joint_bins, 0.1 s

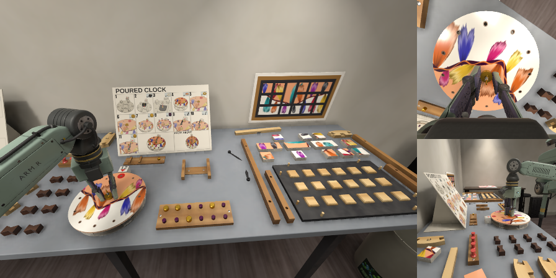R joints -91 100 78 102 -103 -100 137, 603 306 925, -1 0 -100, -50 87 0, 23. Torso joints 613. Base. Camera 245 -2 1362, 83 -2 -55, -2 -100 0

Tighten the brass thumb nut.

128 128 128 127 128 128 133 1 128 128 128 128
